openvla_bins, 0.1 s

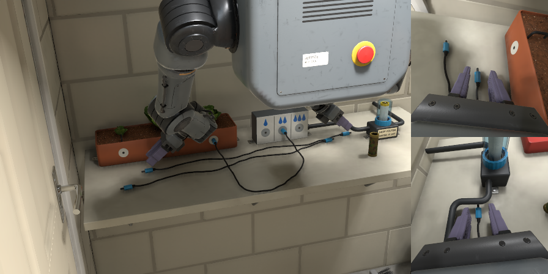R 507 -48 1787, 71 48 51, 37 37 -85, 38. L -180 70 1620, -70 68 21, -13 -41 90, 38. Base. Camera 785, -5 -91 -42

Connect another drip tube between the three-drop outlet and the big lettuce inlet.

128 128 128 128 128 128 103 127 128 128 128 128 128 104 128 128 128
